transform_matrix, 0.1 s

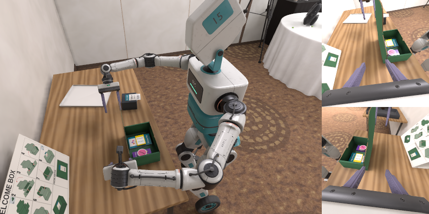R 592 -165 174, -4 70 -72, 100 6 0, 76. L 568 230 174, 4 -70 -71, -100 -6 0, 75. Base. Camera 496 769 953, -17 -74 -65, -98 22 0
right matrix: -0.043 0.998 -0.044 0.592 0.714 0.062 0.697 -0.165 0.698 -0.001 -0.716 0.174; gripper: 0.076
left matrix: 0.043 -0.998 0.042 0.568 -0.713 -0.060 -0.699 0.230 0.700 0.000 -0.714 0.174; gripper: 0.075
base: 0.000 0.000 0.000

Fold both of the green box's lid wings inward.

right matrix: -0.041 0.998 -0.042 0.584 0.707 0.058 0.705 -0.157 0.706 -0.001 -0.708 0.174
left matrix: 0.045 -0.998 0.045 0.560 -0.706 -0.064 -0.705 0.221 0.707 0.000 -0.708 0.175
